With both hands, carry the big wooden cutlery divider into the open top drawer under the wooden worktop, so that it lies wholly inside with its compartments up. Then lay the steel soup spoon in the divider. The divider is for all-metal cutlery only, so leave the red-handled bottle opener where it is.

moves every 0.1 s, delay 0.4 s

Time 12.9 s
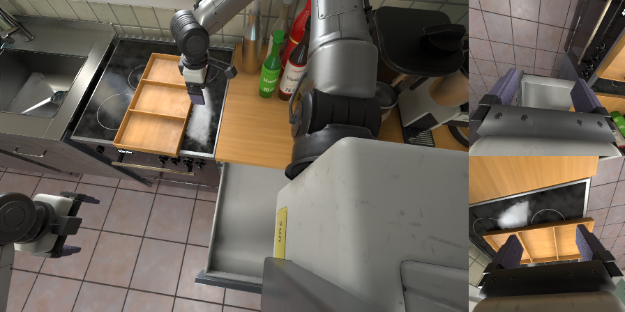C569 R474624354500600500485500401094e544544379 L412618252500600500515500599094e428582173 E419569

hold
B500505499
B500517496
B500533492
B499546489
B498552487
B499550487
B499542489
B498529493
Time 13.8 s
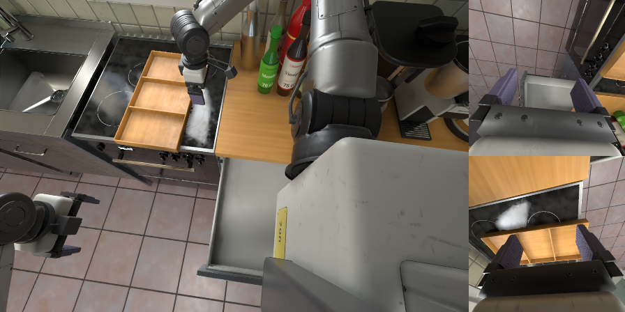C569 R474624354500600500485500401094e544544379 L412618252500600500515500599094e428582173 E419569

B499513497
hold
hold
hold
hold
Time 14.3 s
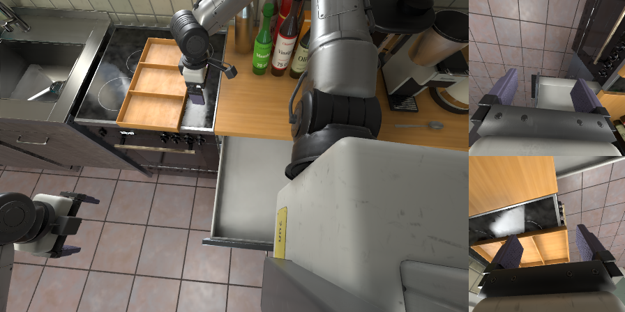C569 R474624353500600500485500401094e544544380 L412618252500600500515500599094e428582173 E419569

hold
hold
hold
hold
Re502505501
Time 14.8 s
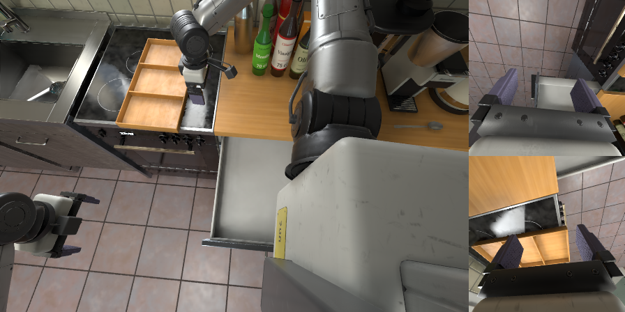C569 R474624354500600500485500401094e544544379 L412618252500600500515500599094e428582173 E419569

Re506516503
Re508523504
Re508523504
Re507520503
Re505516502
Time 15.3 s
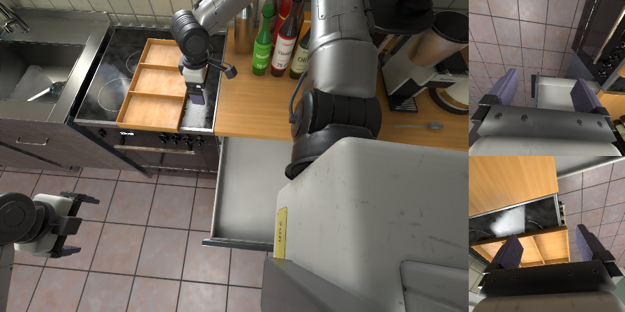C569 R474623354500600500485500401094e546547380 L412618252500600500515500599094e428582173 E419569

Re503512501
Re503511501
hold
Re502510501
hold
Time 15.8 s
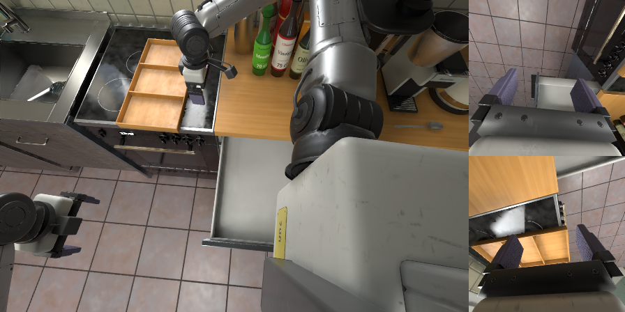C569 R474623354500600500485500401094e548556381 L412618252500600500515500599094e428582173 E419569

hold
Re501506501
hold
Re500506501
hold
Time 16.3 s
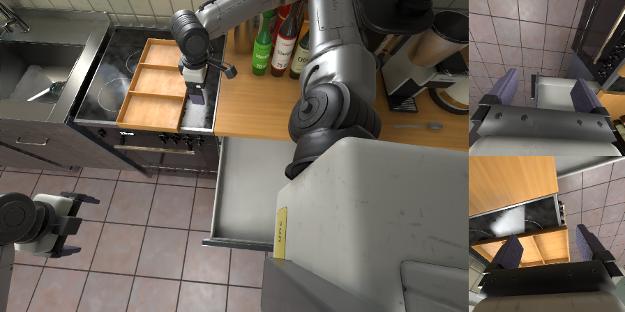C569 R474624354500600500485500401094e549560381 L412618252500600500515500599094e428582173 E419569

hold
Re501505500 Le501500500
R500500500
hold
R497502496500498500460 L498501498500498500460
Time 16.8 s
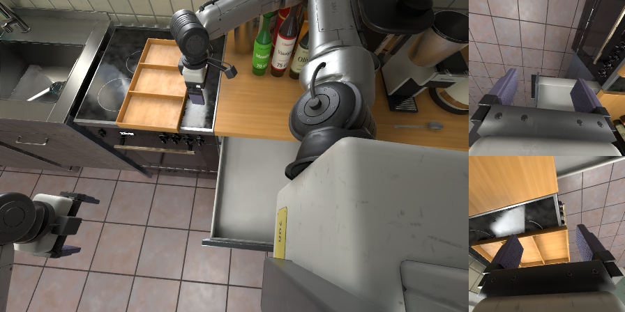C569 R474623354500600500485500401094e550563381 L412618252500600500515500599094e428582173 E419569

R490503488501492499460 L493504492501492499460
R482506479502486499460 L488508485502485499460
R476508471502482499500 L484510480502481499500
R472510467503479499500e453521499 L483511478503479499500
R468510464503477499460e447521495 L481512477503477499460
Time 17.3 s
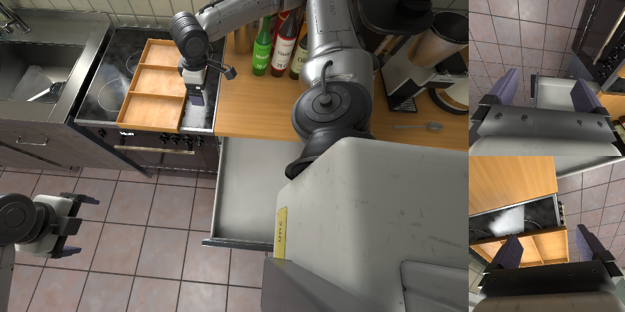C569 R472625352500600501490501400094e547566382 L411619251501600501510499600094e428583171 E419569

R466510462503475498460e442520490 L481513476503476498460
R467512460503475498468 L480513476503476498467
R467511461503475499500 L480513475503476499500
R467511461503475498500 L480514475503475499500
R466511461503475498500 L479513475503475499500e505506482
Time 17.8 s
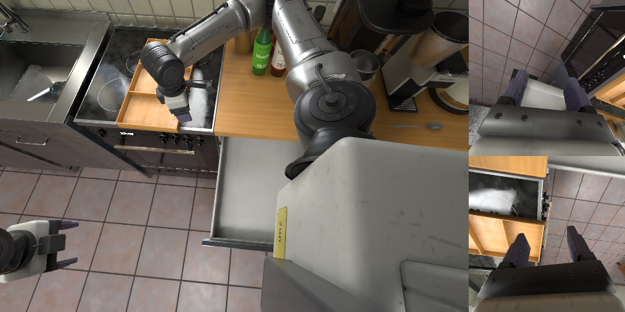C569 R457630333502600507531506405057e521577380 L401625239502600506469495595058e430588161 E419569

R466511461503475499500 L479513475503475498500e505504483
R467511461503475499500 L480513475503475498500
R467511461503475499500 L480514475503475499500
R466511461503475499500 L479514475503475499500
R466511461503475499500 L479513475503475499500
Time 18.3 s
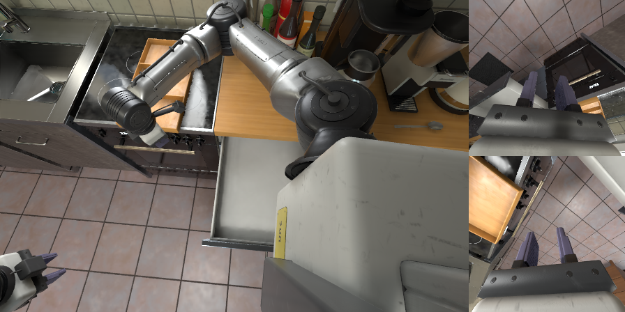C569 R438636312501599513571509430034e492587367 L390632225501599513429492570034e433592151 E419569

R466511461503475498500e464500463 L479513475503475499500
R466511461503475498500 L480513475503475498500
R465511461503475499500 L479513475503475498500
R466511460502475499500 L479513475503475499500
R466511461502475499500 L480513475503476499500
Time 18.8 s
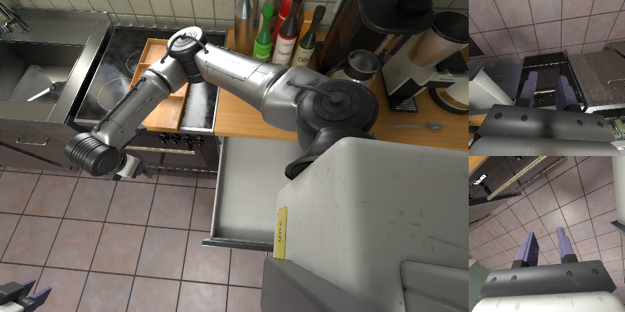C569 R420642290497598518596508472034e470590348 L379640212496598518404491528034e436596144 E419569

R466511461503475499500 L480513475503476499500
R466511461503475499500 L479513475503476499500e502501497
R467511462502476499500 L480512476503476499500
R469510465502477499500 L481511477502478499500
R473509469502479500500 L483511480502480499500
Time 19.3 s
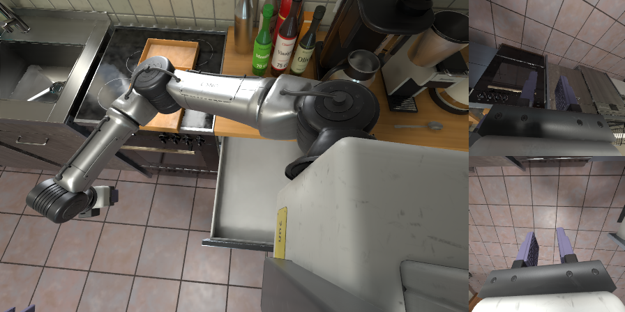C569 R401648269491597521598505520034e455591323 L367647198491597520402495481034e439600142 E419569

R475508472502482500500 L485510482502481499500
R479507476502485500500 L487509483502483499500
R484505482501489500500 L489507487502488500500
L495504493501494500500
R498501500500499500500
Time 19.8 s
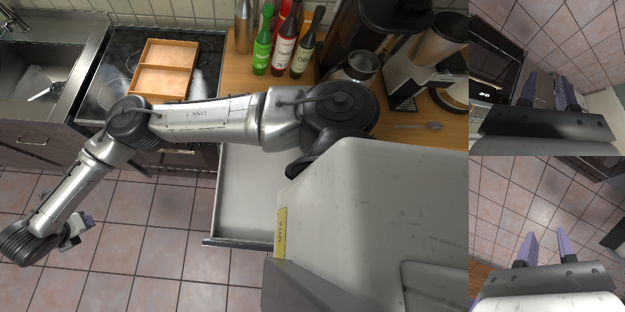C569 R385653250485597520582501558034e448592297 L357653186485597520418499443034e438601143 E419569

hold
hold
E505500
R500500500 E524498
E555496
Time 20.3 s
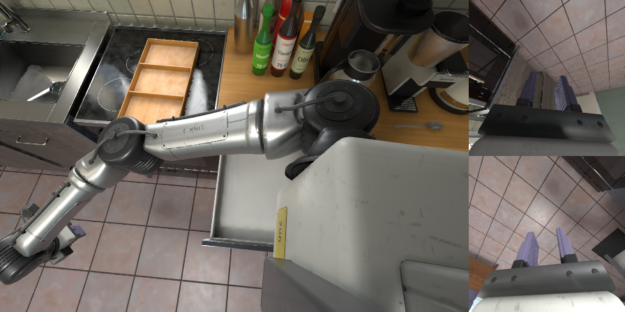C569 R381655245483597520575500566034e448592289 L355655182483597520425500434034e438601144 E419569

E590494
E618492
E633491
E633491
E619492
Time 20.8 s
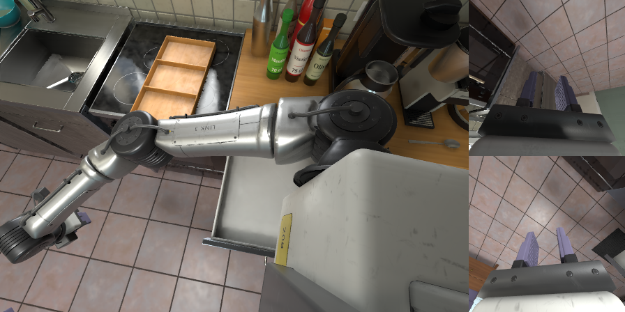C568 R385655267487597522586500550034e459592298 L347655211487597523414500450034e422601157 E429568

E591494
E555496
hold
hold
hold
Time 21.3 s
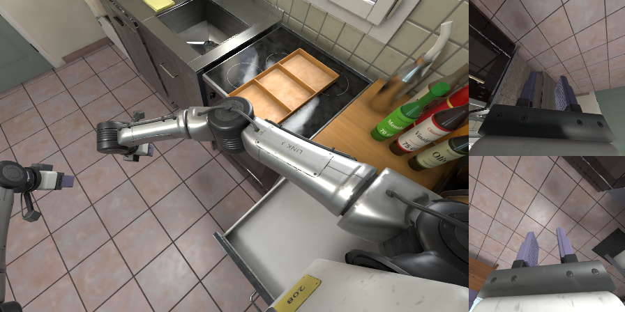C566 R430656331504597526599500486034e507593309 L365656309504597526401500514034e391602221 E468565

hold
hold
hold
hold
B500498494
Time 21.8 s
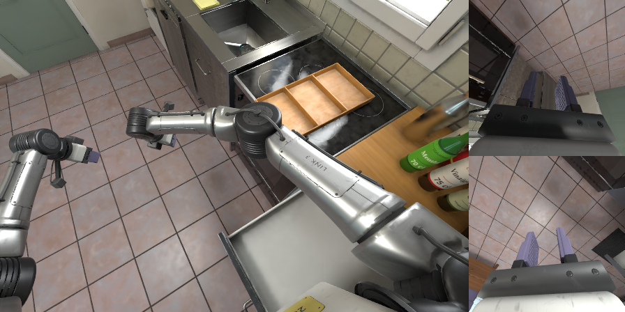C565 R439656337506597525597500477034e514593308 L373656321506597525403500523034e390602231 E473565

B500495485
B501492474
B501490463
B501487453
B502485445
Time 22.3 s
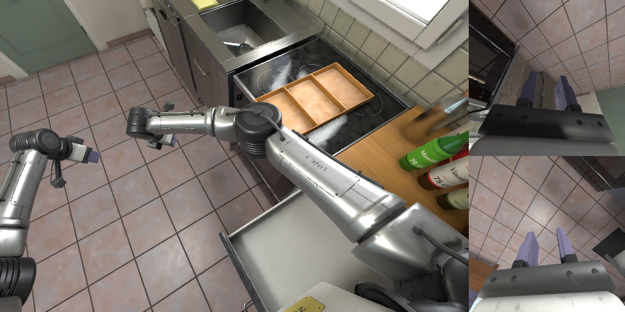C565 R439656336506597525597500477034e514593308 L372656321506597525403500523034e391602231 E473565

B503482438
B505480432
B506479427
B507479423
B509479422
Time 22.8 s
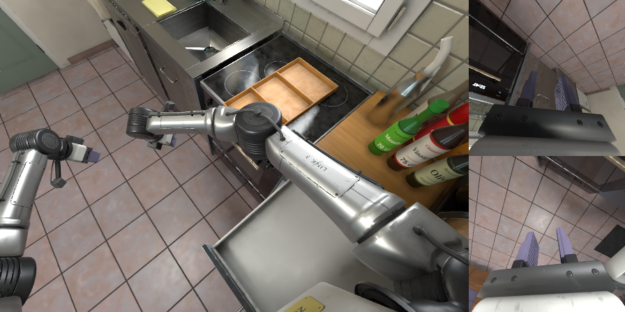C565 R439656337506597525597500477034e514593308 L373656321506597525403500523034e391602231 E473565

B510479422
B510480423
B511481426
B512484432
B512486438
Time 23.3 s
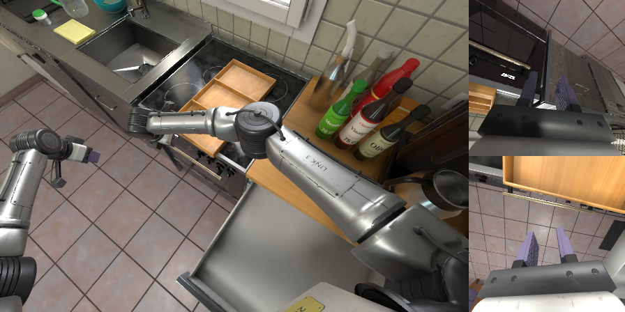C565 R439656337506597525597500477034e514593308 L373656321506597525403500523034e390602231 E473565

B510488445
B509490452
B508493462
B506495473
B503497484
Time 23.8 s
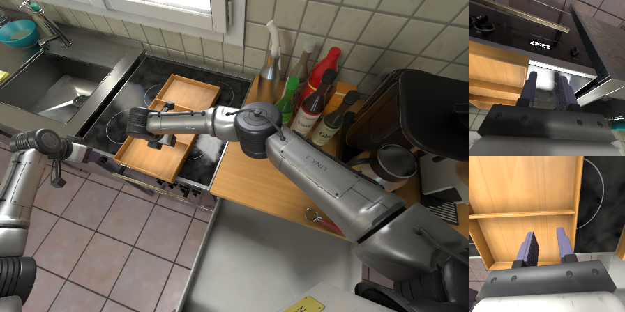C565 R439656337506597525597500477034e514593307 L373656321506597525403500523034e390602231 E473565

hold
hold
hold
hold
hold
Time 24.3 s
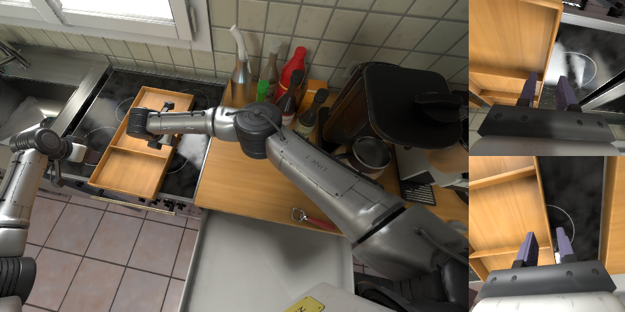C565 R439656337506597525597500477034e514593308 L373656321506597525403500523034e390602231 E473565

hold
hold
R500509498 L500509499
R500518497 L500518498
R500523497 L500523497
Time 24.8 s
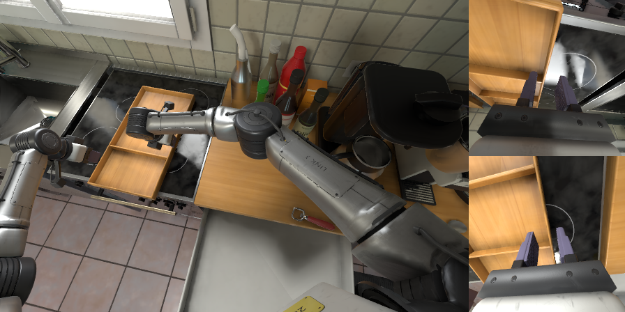C565 R439656337506597525597500477034e514593308 L373656321506597525403500523034e390602231 E473565

R500523498 L500523499
R499521499 L500521500
R500518500 L500518500
R500515500 L500514500
R500512500 L500511500
